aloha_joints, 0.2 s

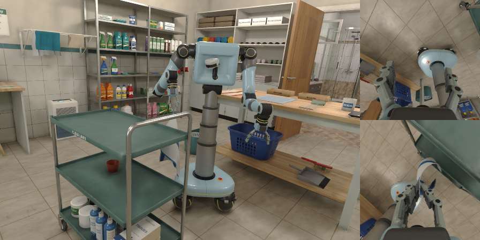R joints -5 29 135 35 -106 24, 347 -284 894, 25 12 -96, 1 -99 -12, 3. L joints 23 0 75 0 -110 0, 450 242 745, -23 0 -97, 0 -100 0, 104. Torso joints 467. Camera 1790 -269 1233, -96 2 -27, 0 100 6
[0.409, 0.003, 1.310, 0.007, -1.916, 0.000, 1.00, -0.087, 0.510, 2.351, 0.611, -1.842, 0.421, 0.03, 0.467]

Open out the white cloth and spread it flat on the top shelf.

[0.409, 0.003, 1.310, 0.007, -1.916, 0.000, 1.00, -0.095, 0.499, 2.350, 0.588, -1.843, 0.572, 0.05, 0.467]
